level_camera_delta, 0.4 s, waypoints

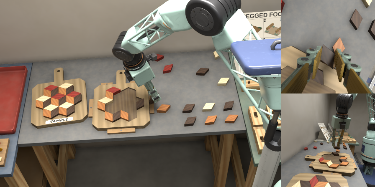R -31 1396 1192, 27 96 11, 38 0 -93, 33. Base. Camera 2285, -5 76 65, 100 6 0

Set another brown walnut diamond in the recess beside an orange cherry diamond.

R426506450499485501491 B500500500
